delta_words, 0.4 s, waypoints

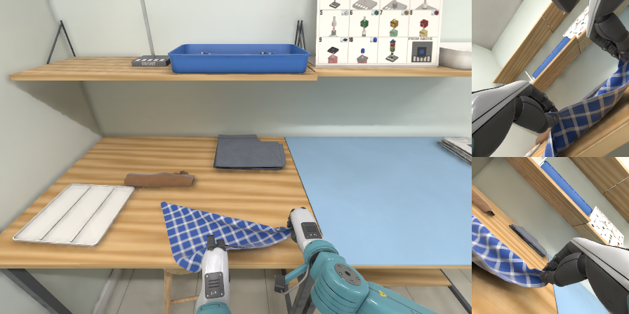R 148 467 358, -1 82 58, 0 -58 82, 0, tips 13 41 125, 20 50 125, 4 48 125. L -45 469 295, -11 56 82, 8 83 -55, 0, tips 16 -42 123, 21 -54 125, 4 -53 124. Base. Head 0 34. Camera 1316, 0 56 83, 100 0 0

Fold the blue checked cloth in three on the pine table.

R left 4 up 29 away 4 tipright 1t503518494i500490496m500496498 L left 20 up 26 away 20 tipnear 5 cw 2 tipright 1t501490496i499508497m500501500 B501500500 E501500
